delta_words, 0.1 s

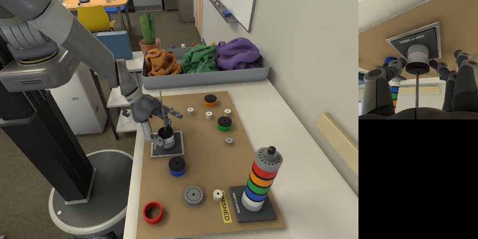R -84 555 543, 48 87 -15, 32 -1 95, 57, tips 0 -42 176, 30 96 176, 0 38 178, -30 101 174. Base. Camera 626, -3 67 75, 100 5 0

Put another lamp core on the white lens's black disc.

R up 1 open 10t500496500i500521487m500506500r500518488 B500500500
